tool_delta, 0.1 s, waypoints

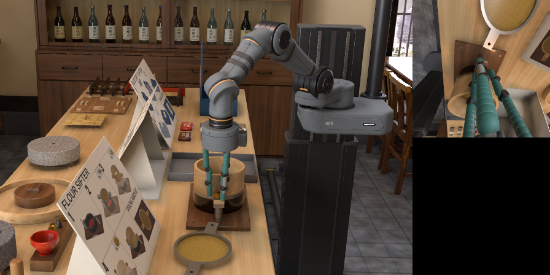R 49 669 1487, 1 100 5, -58 4 -81, 35. Base. Camera 772, 1 32 95, 100 -2 0

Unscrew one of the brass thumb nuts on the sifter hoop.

R501501500500500560500 B500500500
